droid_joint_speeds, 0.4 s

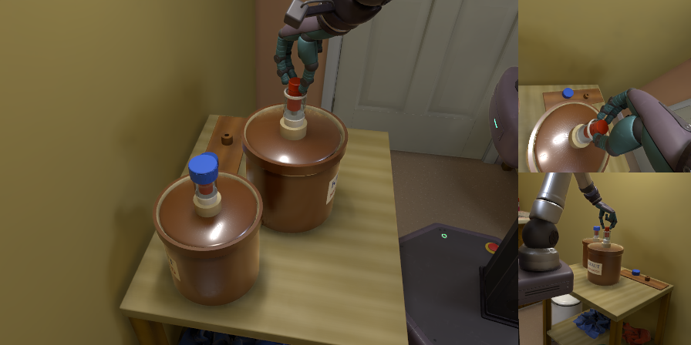R joints -30 27 16 88 -51 67 99, 526 254 311, 3 -3 -100, 82 -57 4, 23, tips 16 27 125, 24 65 126, 6 66 125, -10 42 58, -22 41 53. Torso joints 627. Base. Camera 370 867 670, 25 -69 -68, -94 -34 0

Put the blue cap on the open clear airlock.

[0.00, -0.01, 0.00, -0.01, 0.01, 0.01, -0.01, 0.52, -0.002, -0.025, 0.000, 0.000, 0.024, 0.000, 0.000, 0.021, 0.000, 0.000, -0.005, 0.016, -0.002, -0.002, 0.012, 0.000, 0.000, 0.000, 0.000]
